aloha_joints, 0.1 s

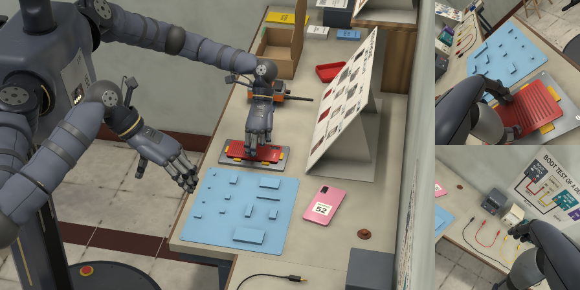R joints 74 72 -44 133 76 -95 54, 430 -281 366, 0 0 -100, 100 0 0, 96, tips 15 -12 123, 21 106 124, 4 106 125, -13 107 122, -28 104 102. L joints 36 47 -41 79 92 -76 -78, 504 273 36, 0 0 -100, 0 100 0, 43, tips 15 -18 124, 24 -76 125, 6 -76 125, -10 -40 66, -21 -39 60. Torso joints 745. Base. Camera 841 -1369 1339, -21 76 -61, 97 23 -4
[0.620, 0.818, -0.720, 1.386, 1.610, -1.334, -1.355, 0.44, 0.015, -0.018, 0.124, 0.024, -0.076, 0.125, 0.006, -0.076, 0.125, -0.010, -0.040, 0.066, -0.021, -0.039, 0.060, 1.290, 1.265, -0.775, 2.329, 1.321, -1.661, 0.948, 1.00, 0.015, -0.012, 0.123, 0.021, 0.106, 0.124, 0.004, 0.106, 0.125, -0.013, 0.107, 0.122, -0.028, 0.104, 0.102, 0.745, 0.000, 0.000, 0.000]

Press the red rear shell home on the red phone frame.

[0.619, 0.815, -0.721, 1.381, 1.609, -1.331, -1.359, 0.45, 0.015, -0.018, 0.124, 0.024, -0.076, 0.125, 0.006, -0.076, 0.125, -0.011, -0.040, 0.066, -0.021, -0.038, 0.059, 1.290, 1.265, -0.776, 2.329, 1.320, -1.661, 0.948, 1.00, 0.015, -0.012, 0.123, 0.021, 0.106, 0.124, 0.004, 0.106, 0.125, -0.013, 0.107, 0.122, -0.028, 0.104, 0.102, 0.745, 0.000, 0.000, 0.000]
